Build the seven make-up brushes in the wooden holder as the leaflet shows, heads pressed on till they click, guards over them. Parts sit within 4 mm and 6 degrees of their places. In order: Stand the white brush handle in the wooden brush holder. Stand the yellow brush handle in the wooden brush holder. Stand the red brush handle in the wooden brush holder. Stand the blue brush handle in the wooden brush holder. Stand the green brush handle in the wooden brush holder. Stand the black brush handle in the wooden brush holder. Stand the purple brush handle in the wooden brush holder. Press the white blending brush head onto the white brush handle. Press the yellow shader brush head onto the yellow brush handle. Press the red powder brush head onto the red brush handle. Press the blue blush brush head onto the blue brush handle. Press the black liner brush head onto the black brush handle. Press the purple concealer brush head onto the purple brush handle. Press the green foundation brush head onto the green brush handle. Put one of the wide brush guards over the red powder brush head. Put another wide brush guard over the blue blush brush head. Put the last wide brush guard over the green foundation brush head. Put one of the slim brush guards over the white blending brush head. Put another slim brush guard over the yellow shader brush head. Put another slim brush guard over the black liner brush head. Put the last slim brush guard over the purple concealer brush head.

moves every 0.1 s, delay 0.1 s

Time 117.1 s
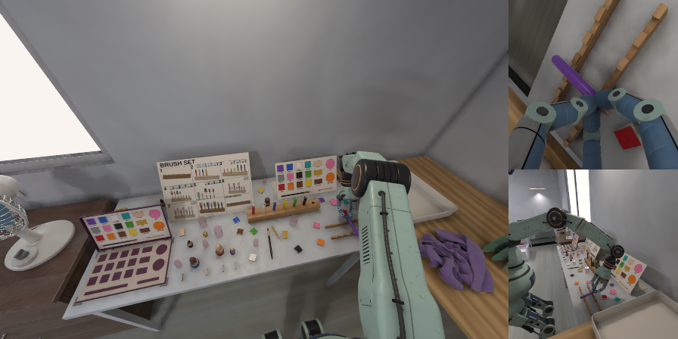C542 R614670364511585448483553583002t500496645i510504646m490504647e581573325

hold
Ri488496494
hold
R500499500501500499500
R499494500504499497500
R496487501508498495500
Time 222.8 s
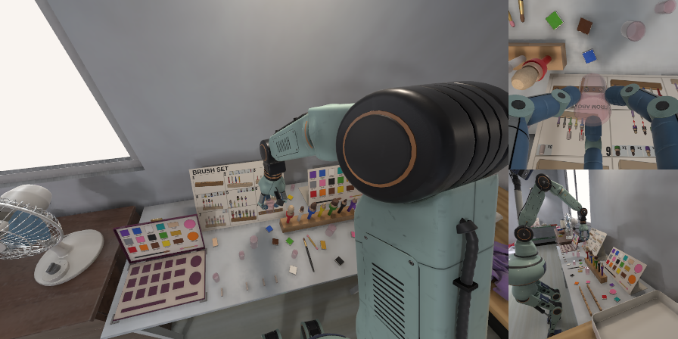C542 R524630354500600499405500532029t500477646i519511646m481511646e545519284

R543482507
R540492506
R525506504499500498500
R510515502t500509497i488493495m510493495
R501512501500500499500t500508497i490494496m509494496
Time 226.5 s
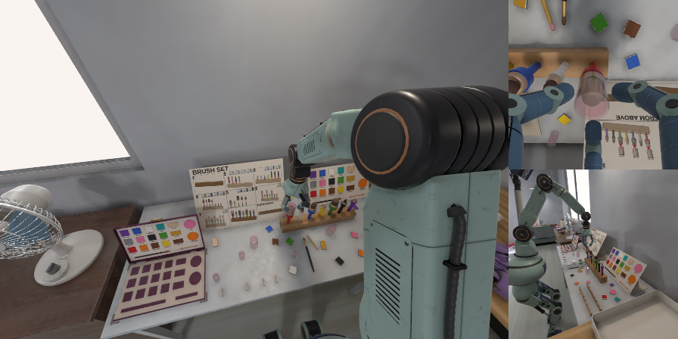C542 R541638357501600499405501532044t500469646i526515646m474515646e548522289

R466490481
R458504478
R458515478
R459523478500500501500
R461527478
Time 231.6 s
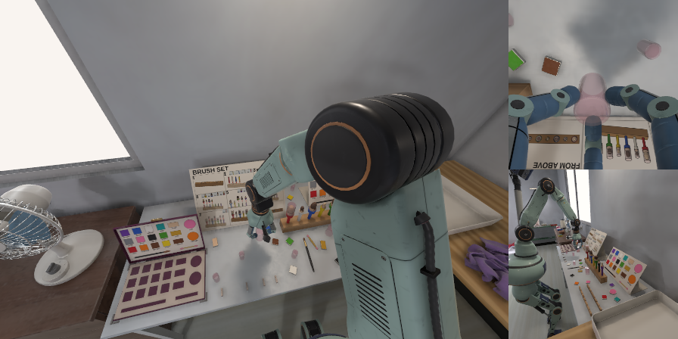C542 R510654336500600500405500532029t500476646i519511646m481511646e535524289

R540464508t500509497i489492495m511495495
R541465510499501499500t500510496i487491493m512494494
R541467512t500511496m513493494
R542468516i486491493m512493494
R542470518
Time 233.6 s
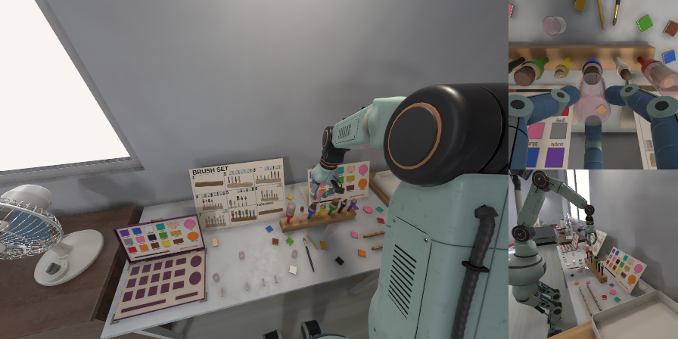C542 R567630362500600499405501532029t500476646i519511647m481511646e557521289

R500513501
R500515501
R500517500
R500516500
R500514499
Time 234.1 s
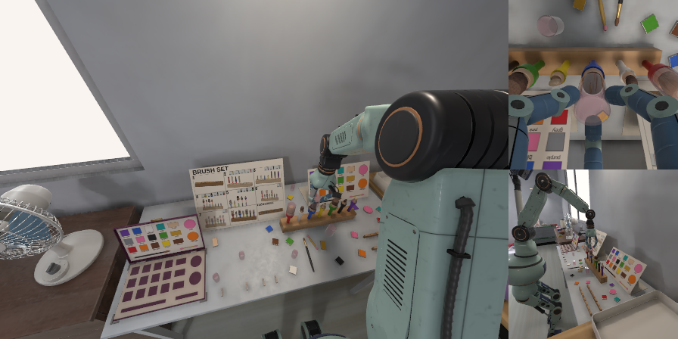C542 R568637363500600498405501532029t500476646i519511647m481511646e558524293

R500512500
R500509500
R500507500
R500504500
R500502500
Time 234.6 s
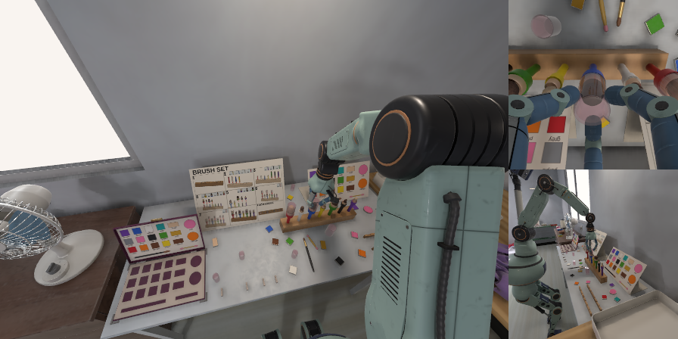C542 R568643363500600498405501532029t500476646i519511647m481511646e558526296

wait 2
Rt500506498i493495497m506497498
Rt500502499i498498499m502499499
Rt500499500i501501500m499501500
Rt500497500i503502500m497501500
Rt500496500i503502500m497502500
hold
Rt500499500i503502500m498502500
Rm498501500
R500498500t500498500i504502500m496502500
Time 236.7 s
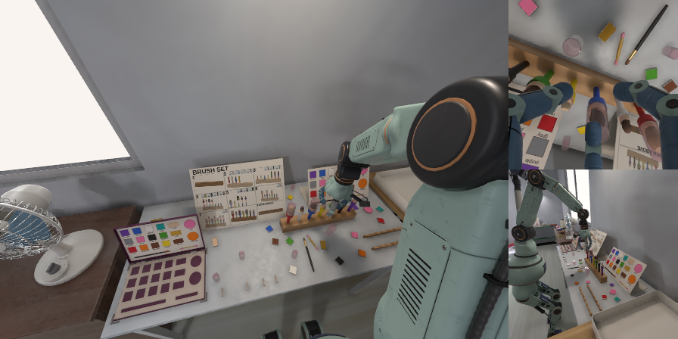C542 R580637349500600500401500487045t500469646i527515647m474515646e561519285

R523531498500481500500
R520540501501482500500
R516545503501485500500
R510545504500488500500
R505537502500493500500
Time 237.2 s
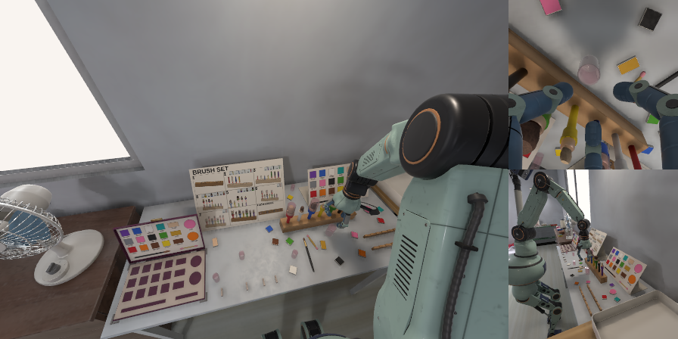C542 R590654349500600500409500458045t500469646i527516647m474515646e568527295

R502525501501497500500
R500513500
R500504500
hold
hold
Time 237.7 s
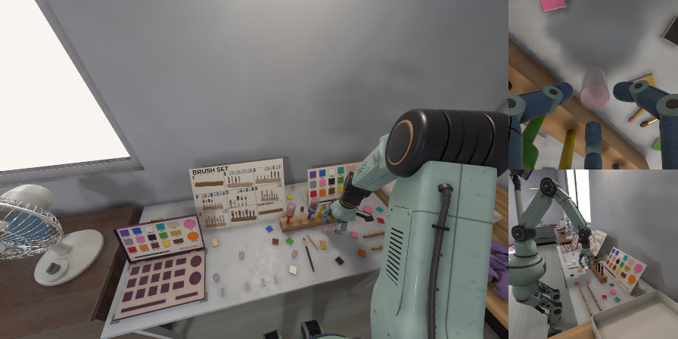C542 R591666350500600500412500452045t500469646i527516647m474515646e571533302

R498505500500500499500
R497511500
R498513501
R499511501
R500509500
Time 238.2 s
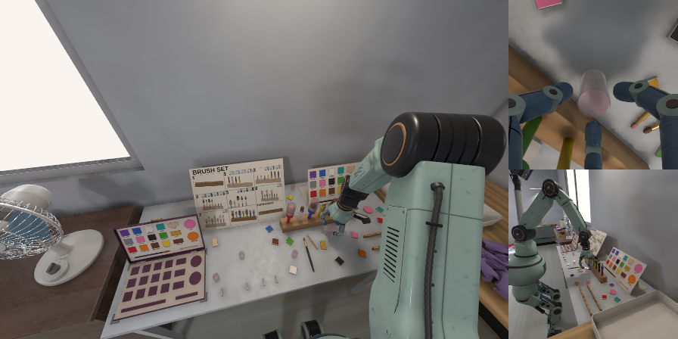C542 R591671350501600500412500452045t500469646i527516647m474515646e571535304

R500507500
hold
hold
Rt500505500i495497499m504498500
hold
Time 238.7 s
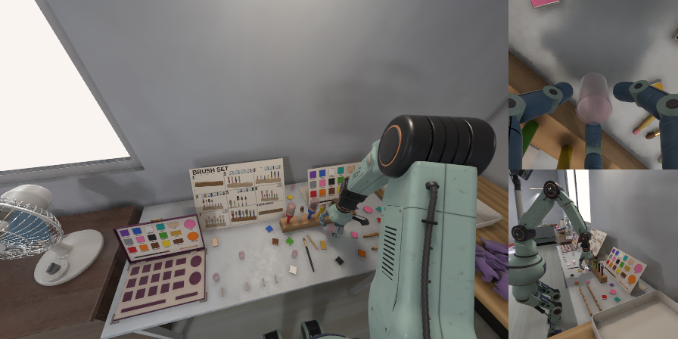C542 R591673350501600500412501452044t500470646i526515647m474515646e571537306

Ri495497500
Rt500505500i496498500m504498500
Rt500505500i496498500m503498500
Ri496497500m503498500
Rt500499500i500499500m504498500
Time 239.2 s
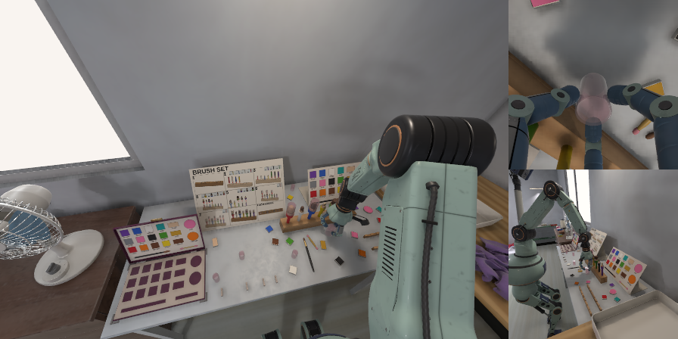C542 R591673350501600500412501452032t500477647i521512647m479512646e571537306

Rt500502499i497498499m502498499
Rt500507497i492495496m507496497
Rt500511496i487493494m510494495
Rt500509497i490495495m508495496
Rt500507497i491495496
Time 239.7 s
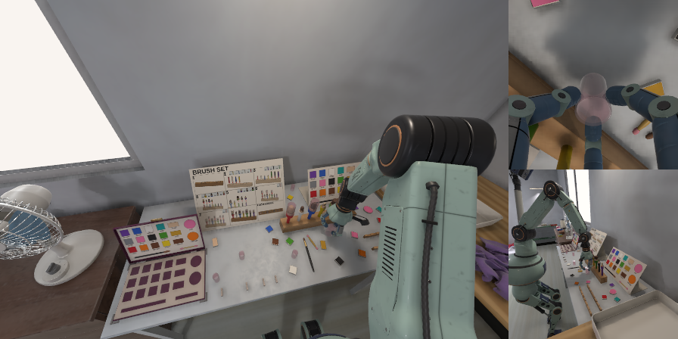C542 R591673350501600500412501452029t500478646i519512646m480511646e571537306

hold
R500497500
R500494500
R500490500
R500486500
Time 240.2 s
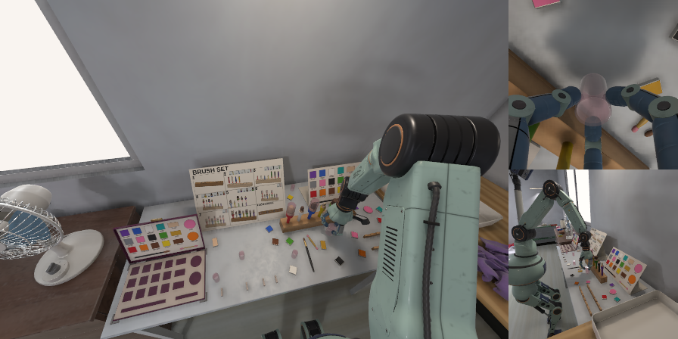C542 R591670350501600500412500452029t500478646i519512646m480511646e571535305

R500486500
R500488500
R500493500
hold
hold
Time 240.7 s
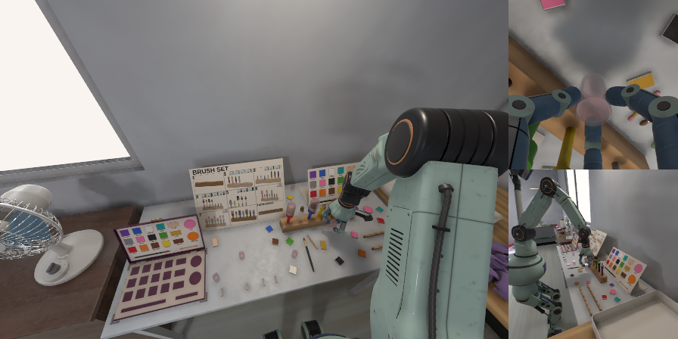C542 R591665350501600500412501452029t500478646i519512646m480511646e570532302

R500485501500501500500
R500468501500503500500
R500454503500507500500
R501449505499509500500t500508497i491493496m510495496
R502448509499512500500t500509497i489492495m512494495
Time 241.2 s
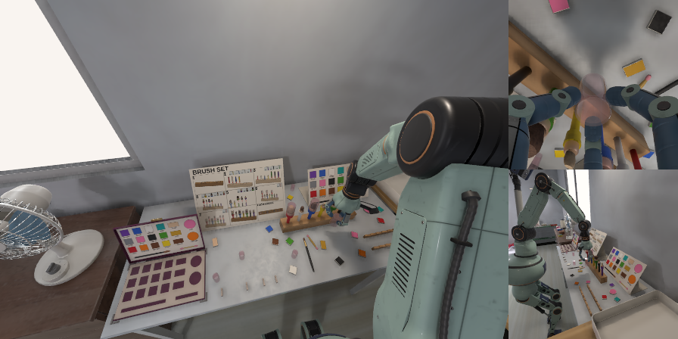C542 R591650351501600500409501458029t500478646i519512646m480511646e568527295

R502450513500516500500t500510496i488491494m513493494
R502459515500518500500
R503468516499519500500i487492494
R503478518499520500500
R503486518500519500500
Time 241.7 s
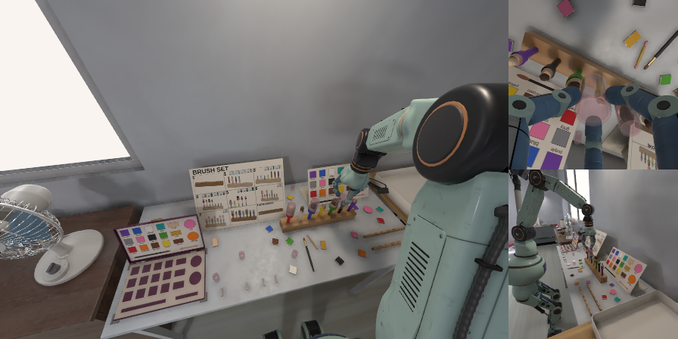C542 R592628358501600499401501488029t500478646i520511646m481511646e565521287

R503494517500519500500
R502500516500519500500t500509497i489494495m509494496
R502506514500518500500t500508498i490494496m508495497
R502510511500516500500t500507497i491495496m507495497
R501513507500511500500
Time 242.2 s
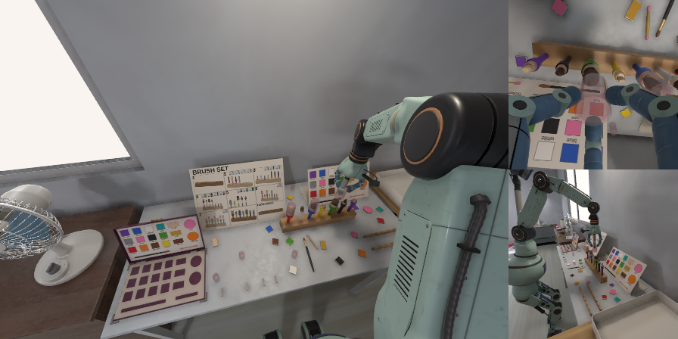C542 R593628367500600499403500526029t500477647i520511646m480511646e567526294

R500514503501507500500
R499509501
R500503500
hold
hold
R500503499
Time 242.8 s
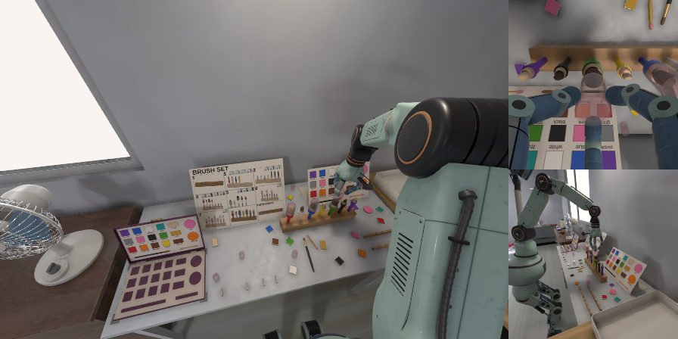C542 R593631368500600499405500532029t500477646i519511646m480511646e567527296

R501507499
R501511499
R500514500
R500515500
R500514500
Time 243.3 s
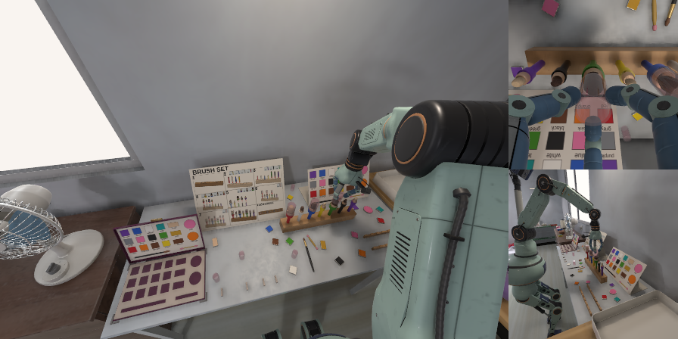C542 R593637367500600499405500532029t500477646i519511646m480511646e568528297

R500512500
R500509500
R500507500
R500506500
R500504500
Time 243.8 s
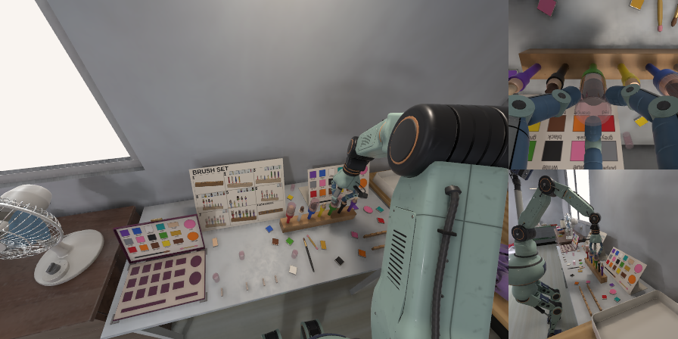C542 R594643367500600499405500532029t500477646i519511646m480511646e569531300

hold
hold
Rt500505498i494495497m506497497
Rt500502499i498498499m502499499
Rt500499500i501501500m499500500
Rt500497500i503502500m497501500
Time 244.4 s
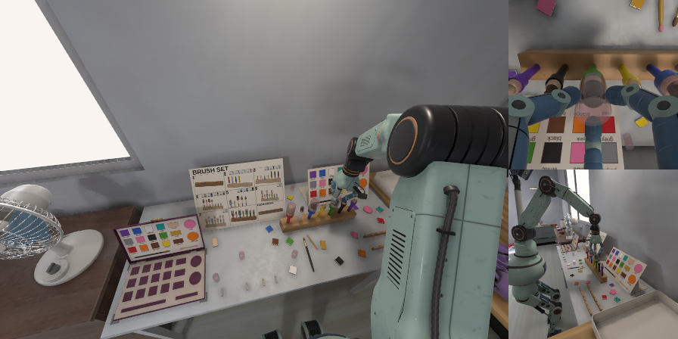C542 R594643367500600499405500532030t500477646i520511646m480511646e569531300

Rt500496500i503502500m497502500
hold
Ri502501500m498501500
Rt500499500
R499498500i501501500m499501500
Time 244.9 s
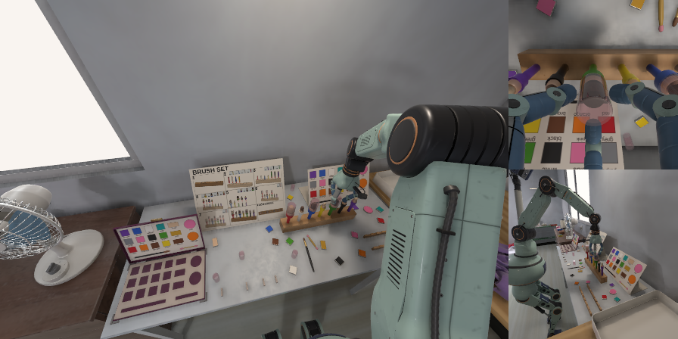C542 R594643367500600499405500532038t500473646i523513646m477513646e569531300

R499488500
R496477498t500499500
R481475490
R464481481t500503500i498498500m502498500
R456489477i496497499m503498499
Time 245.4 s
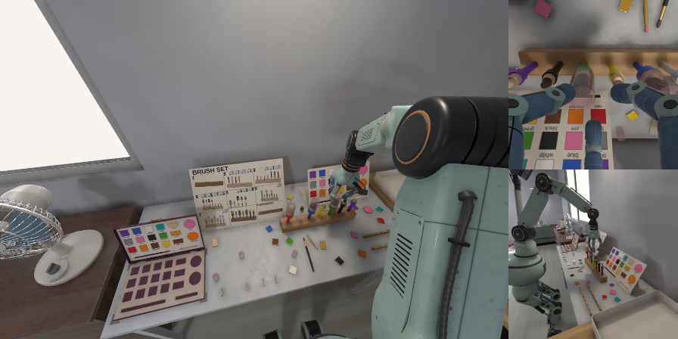C542 R587634364500600500405500532040t500472646i524514646m476514646e566526295

R454496476i498498500m502499500
R455501476t500502499i496498499m504498499
R454504476t500500501i500500501m500500501
R453505476t500503499i496498499m503498499
R453506476t500498501i501501501m498501501
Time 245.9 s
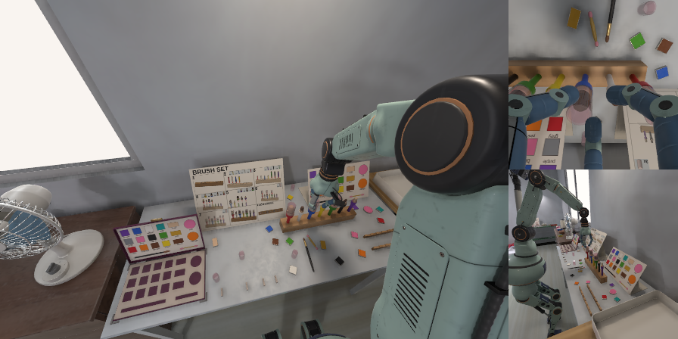C542 R560634350501600500405501532032t500476646i521512646m479512646e554517282

R454507476t500499500m499500500
R455508476m499501501
R454509476
R455510477
R455510477
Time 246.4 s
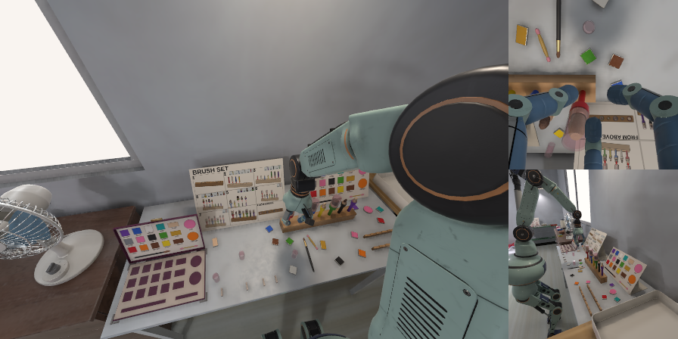C542 R535638337501600499405501532034t500475646i521512647m478513646e548515276

R454511477
R454512477
R455513477
R455513477500500501500
R455514477
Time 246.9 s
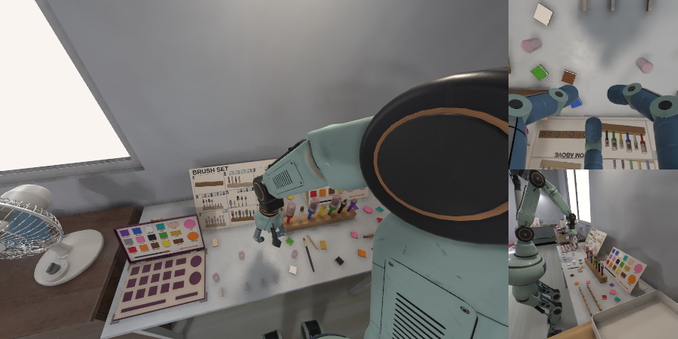C542 R510645324501600500405501532034t500475646i521512647m479513647e540516276

R455515477
R455516477
R455517478
R457519479
R457521479
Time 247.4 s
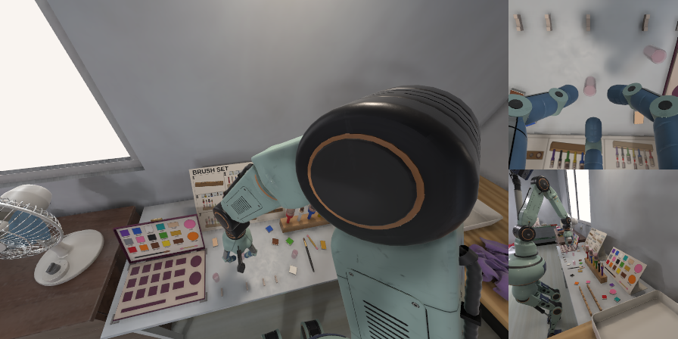C542 R485654311501600500405501532034t500475646i521512647m479513647e526521279

R459522479
R463525482
R469527485
R480525490
R491520496
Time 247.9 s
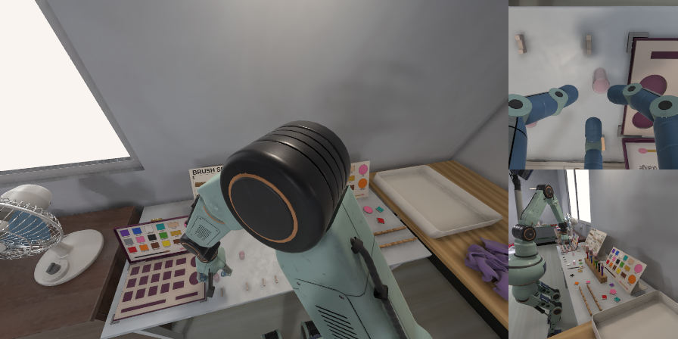C542 R468667302501600499405501532034t500475646i521512647m479513647e510531282

R497512499
hold
hold
hold
R500508501501499500500
R500515502
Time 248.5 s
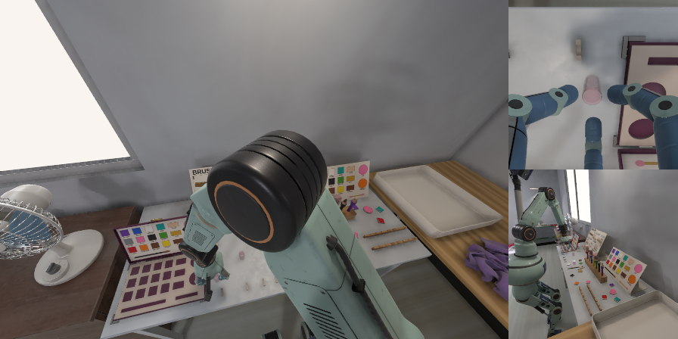C542 R467670302500600499405500532034t500475646i521512647m479513647e507533283

R500515501
R500511501
R501506500
hold
hold
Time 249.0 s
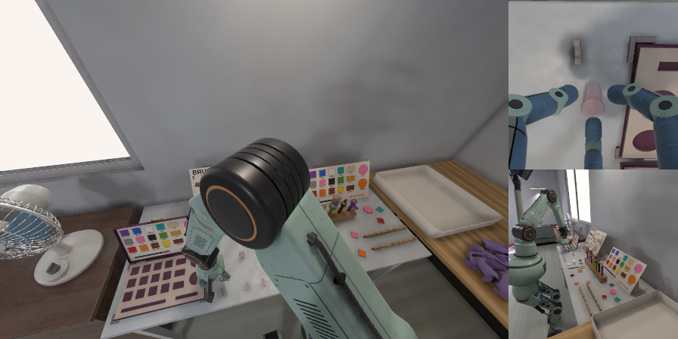C542 R467676303500600500405500531034t500475646i521512647m479513647e505537285

Rt500504500i495497500m504497500
hold
Rt500504500m504497500
Rt500504500i495497500m504498500
Rt500504500i495497500m504498500
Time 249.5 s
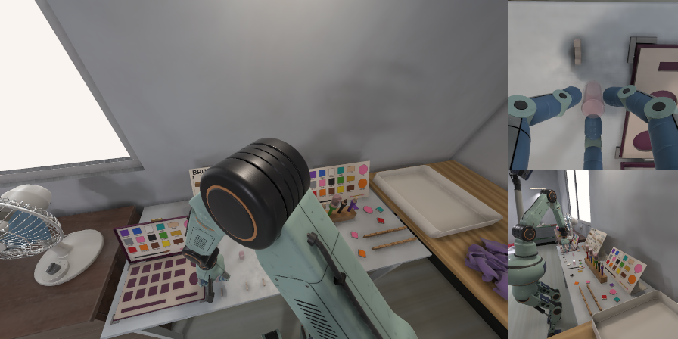C542 R467676303500600500405500531025t500479646i517510647m482510647e505537285

Rt500504500i495497500m504498500
Rt500499500i499499499m502499500
Rt500503498i494497496m505497497
Rt500508496i489494493m510494494
R500497500t500512495i486492492m514492492
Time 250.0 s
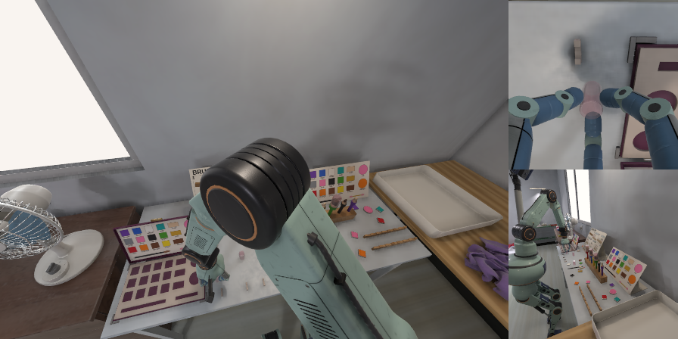C542 R467676303500600500405500531018t500481646i513508646m485508646e505537285

R500494500m513493493
R500490500
R500487500
R500486500
R500488500m512492493
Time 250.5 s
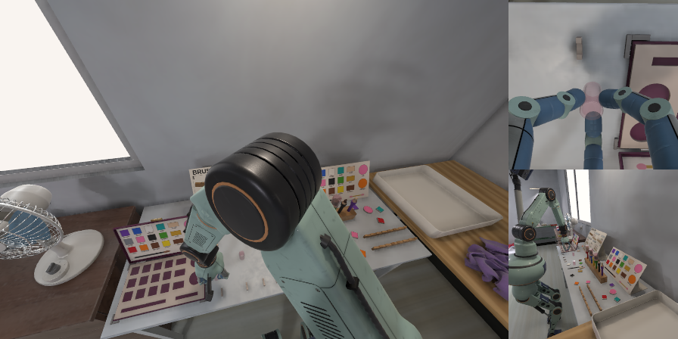C542 R467671303500600500405500531017t500482646i513507646m486508646e507534284

R500493500
hold
hold
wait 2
R510493506
R522485514
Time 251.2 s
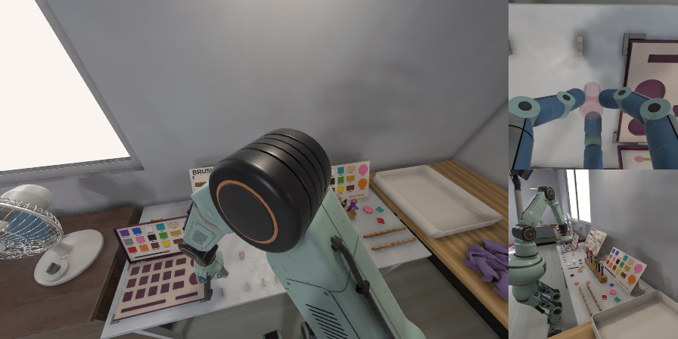C542 R467669303500600500405500531017t500482646i513507646m486508646e508532283

R532479520
R538475524
R540474526
R540474526
R541474526500499499500
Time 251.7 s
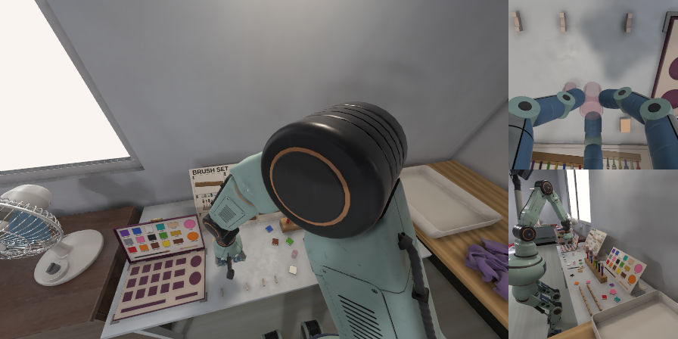C542 R484657314499600500405499531017t500482646i513507646m486508646e524523282

R542475527
R542475528
R542476528
R542476527
R542477528500500498500
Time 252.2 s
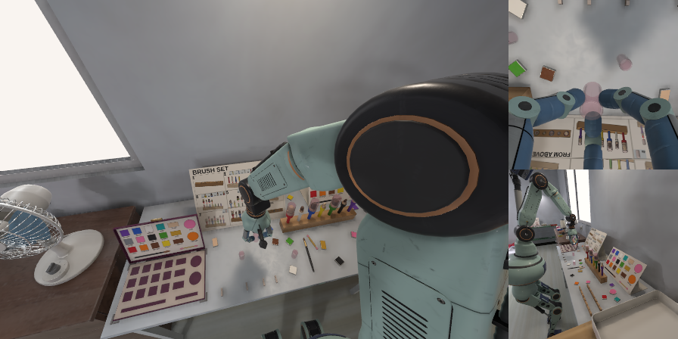C542 R507644328499600500405499530017t500482646i513507646m486508646e539517278

R542478527
R542479528
R542481529
R544482530
R545486530500499499500
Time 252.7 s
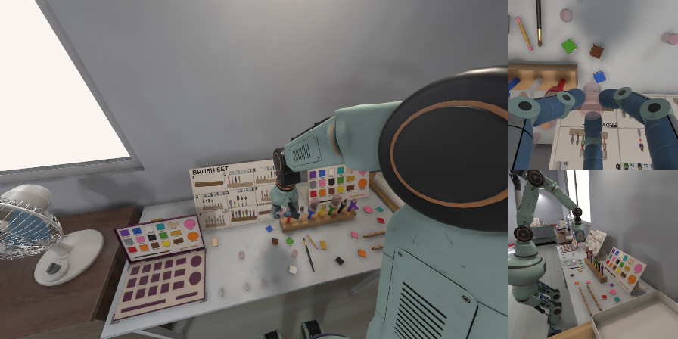C542 R533631345500600500405500530017t500482646i513507646m486508646e548515277

R544491529
R542501528
R535512523
R521519514
R508520506
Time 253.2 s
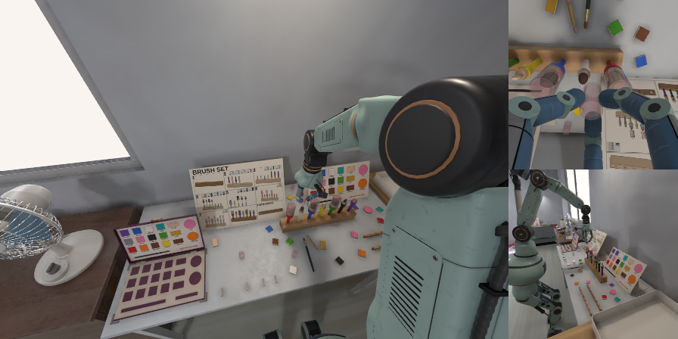C542 R553630358500600499404500529017t500482646i513507646m486508646e552519285

R501513501i488493494
hold
hold
hold
R499505500500500499500
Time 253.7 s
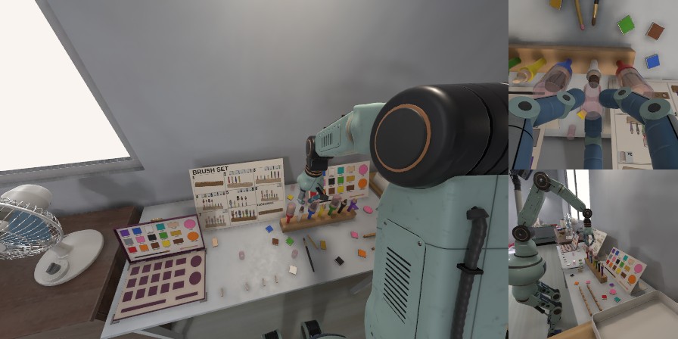C542 R555635360501600500404501529017t500482646i513507646m486508646e553521289

R498510500
R499514500
R500516500501500500500
R500516500
R500514500
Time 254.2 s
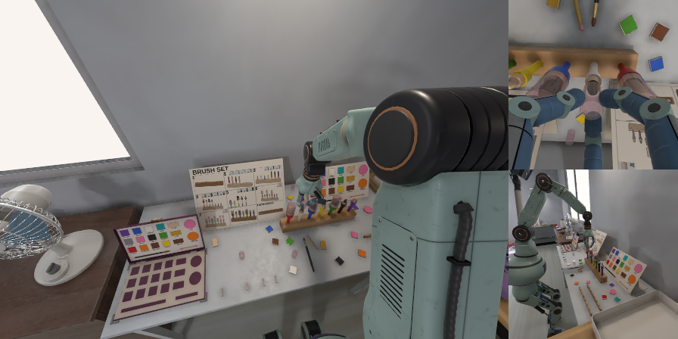C542 R555641360502600500404502529017t500482646i513507646m486508646e553523292

R500511500
R500508500
R500505500
hold
hold
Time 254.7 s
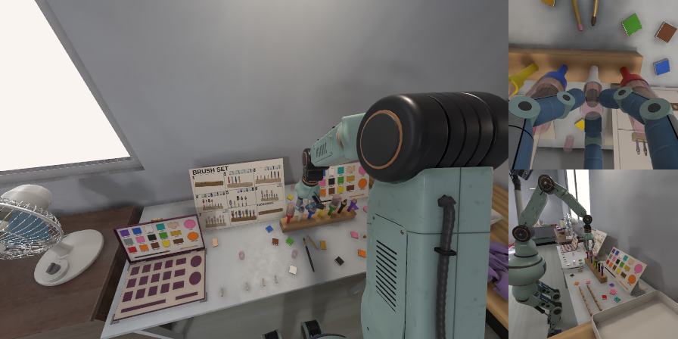C542 R555647360502600501404502529017t500482646i513507646m486508646e553525295

hold
Rt500505498i494496497m506496497
Rt500499500i499500500m501500500
Rt500498500i502501500m498501500
Rt500497500i503502500m497502500
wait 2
Ri503502500m498501500
hold
